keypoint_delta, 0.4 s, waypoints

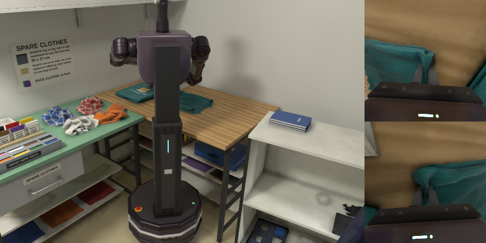R -12 842 2250, 33 94 -9, 74 -32 -59, 15. L -119 842 2120, 33 94 -9, -74 31 59, 13. Base. Camera 1661, 1 43 90, 100 -2 0

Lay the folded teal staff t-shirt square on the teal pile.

R498503501517493487503496498 L497503501519493487505496498 B500500500
